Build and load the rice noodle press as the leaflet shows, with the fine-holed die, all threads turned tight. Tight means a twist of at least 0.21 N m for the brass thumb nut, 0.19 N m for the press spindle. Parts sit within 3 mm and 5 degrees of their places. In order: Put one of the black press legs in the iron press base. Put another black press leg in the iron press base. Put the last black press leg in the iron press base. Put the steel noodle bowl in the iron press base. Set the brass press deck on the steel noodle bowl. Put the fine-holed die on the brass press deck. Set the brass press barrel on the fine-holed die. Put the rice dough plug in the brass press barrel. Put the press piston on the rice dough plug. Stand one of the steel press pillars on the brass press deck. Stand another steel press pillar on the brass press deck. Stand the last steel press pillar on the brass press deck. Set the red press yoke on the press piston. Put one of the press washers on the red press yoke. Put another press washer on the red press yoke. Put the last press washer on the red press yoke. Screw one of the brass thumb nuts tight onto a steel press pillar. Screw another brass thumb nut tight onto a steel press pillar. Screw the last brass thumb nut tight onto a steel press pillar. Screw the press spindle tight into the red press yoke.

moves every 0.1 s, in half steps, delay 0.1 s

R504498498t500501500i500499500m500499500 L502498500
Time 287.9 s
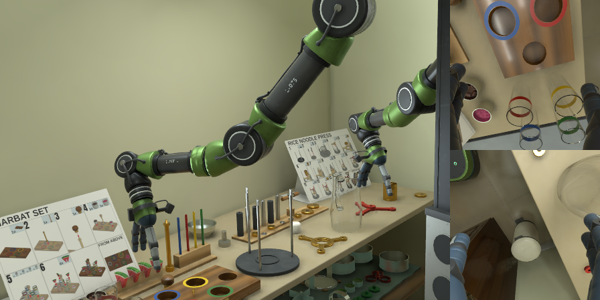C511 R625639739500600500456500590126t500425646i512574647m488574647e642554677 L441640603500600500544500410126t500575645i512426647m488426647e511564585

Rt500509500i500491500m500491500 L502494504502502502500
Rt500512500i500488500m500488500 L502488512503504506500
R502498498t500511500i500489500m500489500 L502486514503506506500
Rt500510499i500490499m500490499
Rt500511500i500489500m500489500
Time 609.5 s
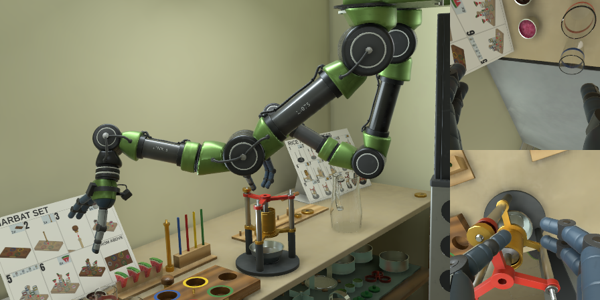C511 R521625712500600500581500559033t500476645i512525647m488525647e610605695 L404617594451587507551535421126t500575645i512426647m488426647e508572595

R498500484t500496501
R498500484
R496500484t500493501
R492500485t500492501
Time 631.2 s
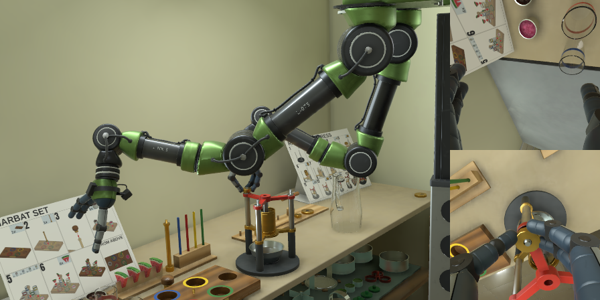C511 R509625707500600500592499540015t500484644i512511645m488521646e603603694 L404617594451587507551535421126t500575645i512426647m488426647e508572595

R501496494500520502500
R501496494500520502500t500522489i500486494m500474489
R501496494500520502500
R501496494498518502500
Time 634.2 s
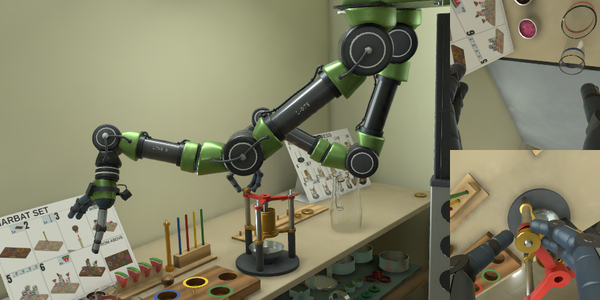C511 R509626707501600501597499523027t500477644i512517645m488527646e604603693 L404618594452587507551535421126t500575645i512426647m488426647e508572595

Ri500504500
R502494502t500498500i500499500
R502482500500502502500t500499500
R502468502501500504500m500499500
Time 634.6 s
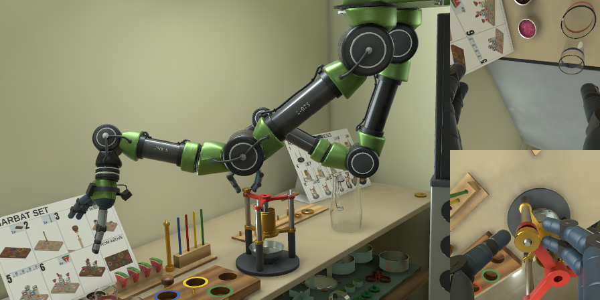C511 R509625707501600501597499523035t500475645i512527646m488526646e604603693 L404618594451587507551535421126t500575645i512426647m488426647e508572595

R504458512506492503500
R506464531514482502500
R507484558528468500500
R510512579540454501500
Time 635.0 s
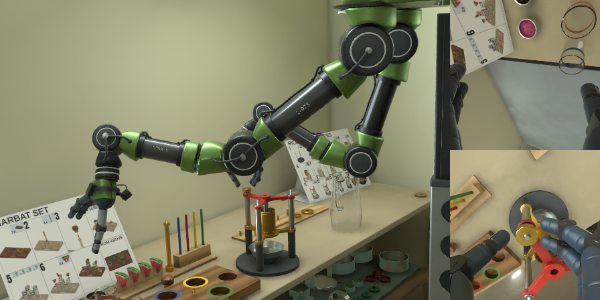C511 R509620708500600504596499526035t500474645i512525646m488525646e602603694 L404617594451587508551535421126t500575645i512426647m488426647e508572595

R514532597550444500500
R517542605554438497500
R520542606558438495500
R519540604560436494500
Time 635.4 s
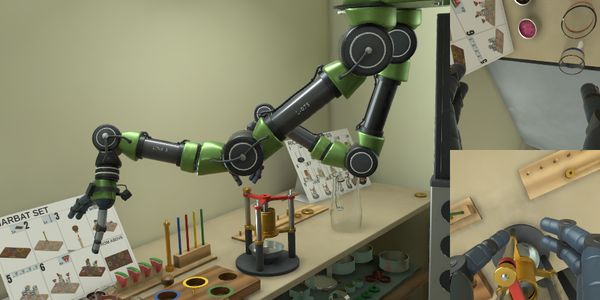C511 R511623723495596528585489551034t500474645i512525646m488525646e605603695 L404618594452587508551535421126t500575645i512426647m488426647e508572595

R518538596560436492500
R518534590559434488500
R516530581559434486500
R515528573556432483500
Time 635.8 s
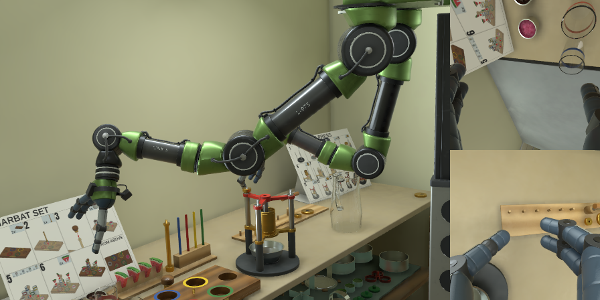C511 R513630740484583554562466571034t500474645i512525646m488525646e610605695 L404618594452587508551535421126t500575645i512426647m488426647e508572595

R514524563554432481500
R513522555552432479500
R512522545549432476500
R513524539549430474500
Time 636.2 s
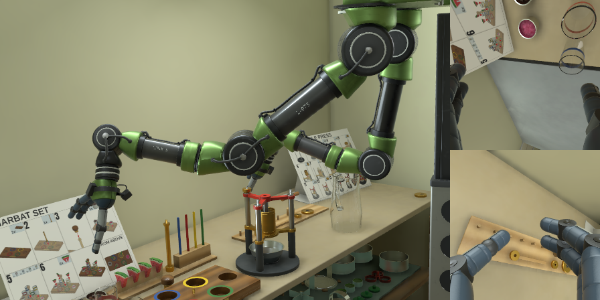C511 R515634752468566568529438573034t500474645i512525646m488525646e615606694 L404618594451587507551535421126t500575645i512426647m488426647e508572595

R510522531547430472500
R511526523545430470500
R510526517542430468500
R511530511540430467500
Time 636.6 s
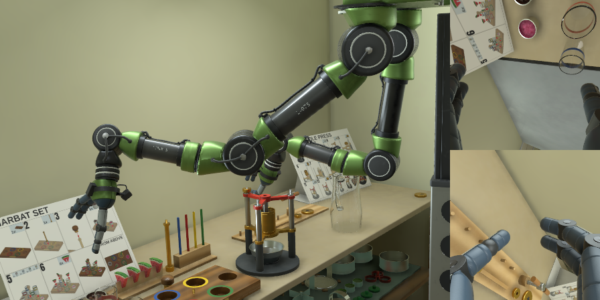C511 R516637757450554568491419558034t500474645i512525646m488525646e619606692 L404617594451587507551535421126t500575645i512426647m488426647e508572595

R511532505538428463500
R512534500535428461500
R514536496533428459500
R517538494531428460500
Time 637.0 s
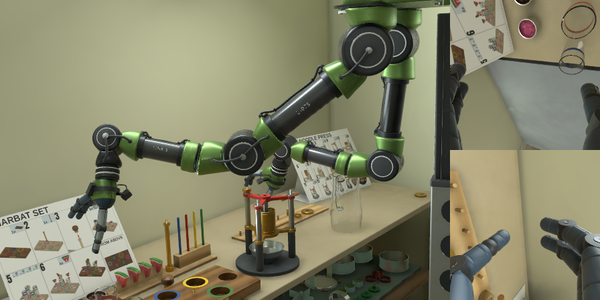C511 R517642758435552556456415528034t500474645i512525646m488525646e622607692 L404617594451587507551535421126t500575645i512426647m488426647e508572595

R519540493529428458500
R523542493527428456500
R525542493525430457500
R527542492522430455500
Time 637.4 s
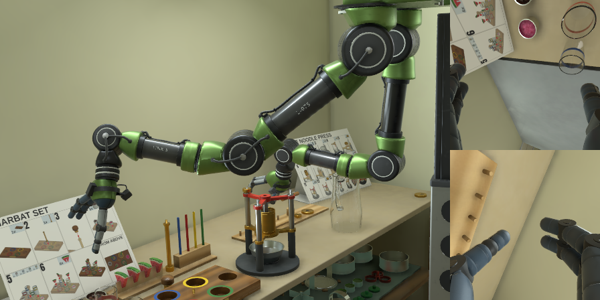C511 R519649757429560537433426491034t500474645i512525646m488525646e622607692 L404617594451587507551535421126t500575645i512426647m488426647e508572595

R530540494522430453500
R530538496520428451500
R532538500518428451500
R533534504516428450500
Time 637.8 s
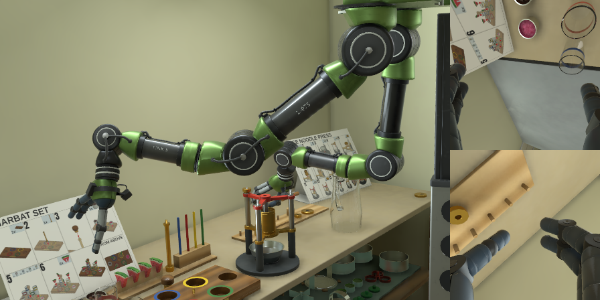C511 R524656755436574518428448455034t500474645i512525646m488525646e621606693 L404617594451587507551535421126t500575645i512426647m488426647e508572595

R536532510516430450500
R532526514514430450500
R531522520514430450500
R527516525512430450500
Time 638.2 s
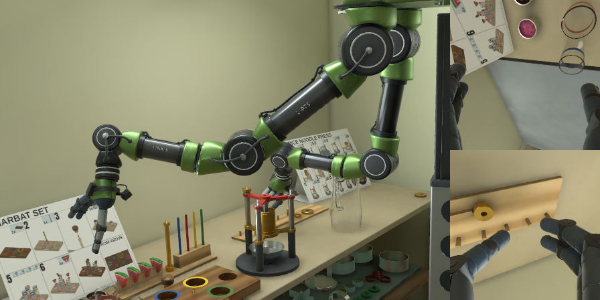C511 R529662756455589502441472424034t500474645i512525646m488525646e617606695 L404617594451587507551535421126t500575645i512426647m488426647e508572595

R520510532512430450500
R514508534510434452500
R505508536509440459500
R500512532506452467500
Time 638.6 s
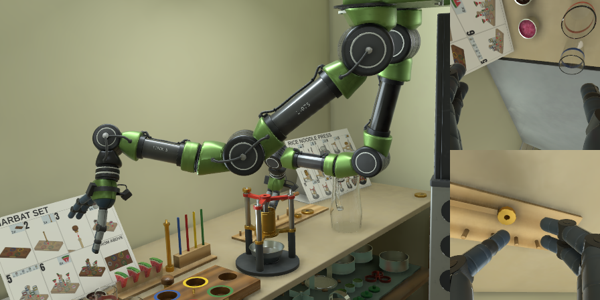C511 R533665760482598496470490405034t500474645i512525646m488525646e611604699 L404617594451587507551535421126t500575645i512426647m488426647e508572595

R497522523503468479500
R498526512503482490500
R501520504501492496500
R500510502
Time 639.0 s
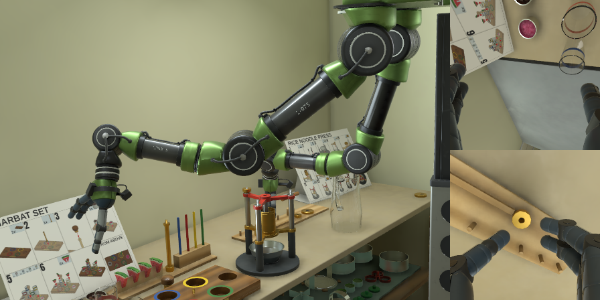C511 R533668765498600496491496400034t500474645i512525646m488525646e605603703 L404618594451587507551535421126t500575645i512426647m488426647e508572595

hold
R502500500
hold
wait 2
R502514502500498500500
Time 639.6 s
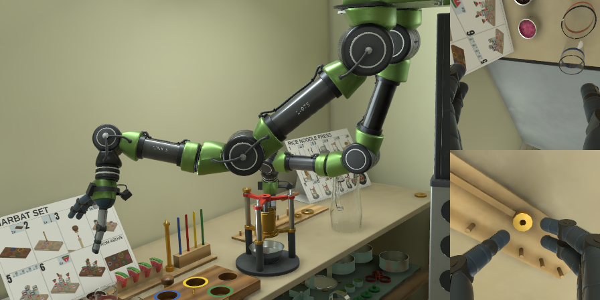C511 R533670765499600496493496400034t500474645i512525646m488525646e605603703 L404618594451587507551535421126t500575645i512426647m488426647e508572595

R501528506
R501542506500498498500
R502544504
R502540502
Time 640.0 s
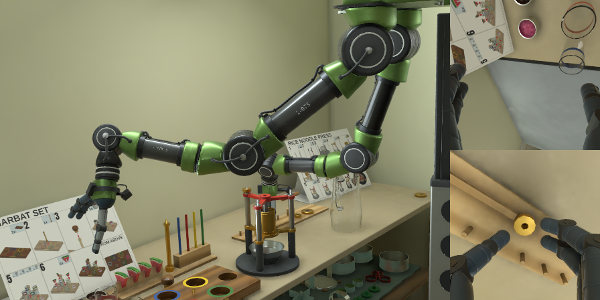C511 R533674766500600496493496400034t500474645i512525646m488525646e604602704 L404617594451587507551535421126t500575645i512426647m488426647e508572595

R504532499
R502520500
hold
hold
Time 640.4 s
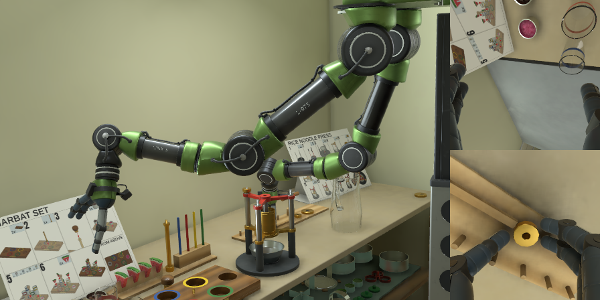C511 R533680766500600496494496400034t500474645i512525646m488525646e603602705 L404617594451587507551535421126t500575645i512426647m488426647e508572595

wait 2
Rt500503500i500497500m500496500
Rt500504500i500496500
Rm500496500
Rt500504500i500496500m500496500
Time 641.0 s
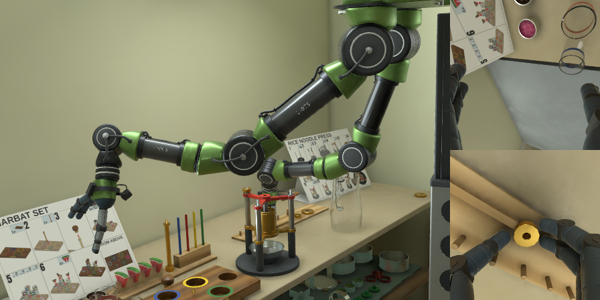C511 R533680766500600496493496400031t500475645i512523646m488523646e603602705 L404617594451587507551535421126t500575645i512426647m488426647e508572595

Rt500504500i500496500m500496500
Rt500504500m500496500
Rt500504500i500496500m500496500
R504502499500500500500t500502500i500501500m500501500
Rt500503499i500499499m500498499
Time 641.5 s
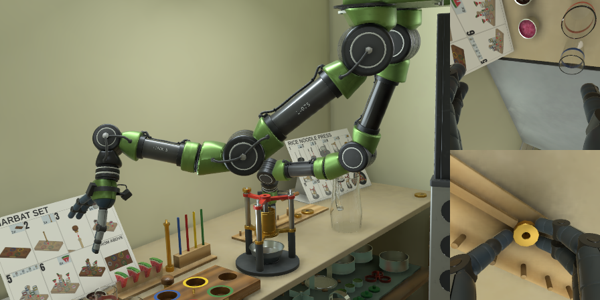C511 R533679766500600496494496400024t500478646i512519646m488519647e603602705 L404617594451587507551535421126t500575645i512426647m488426647e508572595

Rt500506498i500496499m500496499
Rt500508497i500493498m500493498
hold
Rt500508498
hold
